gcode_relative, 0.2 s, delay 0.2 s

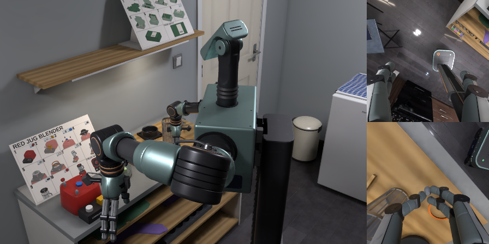R 359 -681 58, 3 -4 -100, -28 96 -5, 3, tips 0 -12 145, 12 12 147, -12 6 145. L 313 325 446, 0 0 -100, 0 -100 0, 126, tips 0 75 145, 12 -74 147, -12 -74 147. Base. Camera -14 1101 1158, 16 -87 -46, -98 -17 -2

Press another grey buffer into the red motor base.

T1 G91 G1 X17.7 Y30.6 Z10.8 A-1.3 B-1.3 C0.5 S0.0
T2 G91 G1 X0.4 Y0.2 Z-0.1
